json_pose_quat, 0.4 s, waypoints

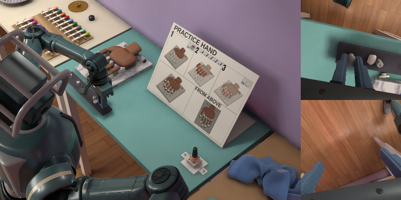R 57 -589 950, 0 0 -100, 0 100 0, 110. L 317 266 813, -1 0 -100, -25 97 1, 15. Base. Camera 32 -912 2045, 27 65 -72, 91 -41 -3
{"right": {"position": [0.057, -0.589, 0.950], "rotation": [0.000, 0.000, -1.000, 0.000], "gripper": 0.110}, "left": {"position": [0.317, 0.266, 0.813], "rotation": [0.004, 0.127, -0.992, -0.002], "gripper": 0.015}, "base": [0.000, 0.000, 0.000]}

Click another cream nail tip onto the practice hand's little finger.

{"left": {"position": [0.317, 0.267, 0.822], "gripper": 0.008}}
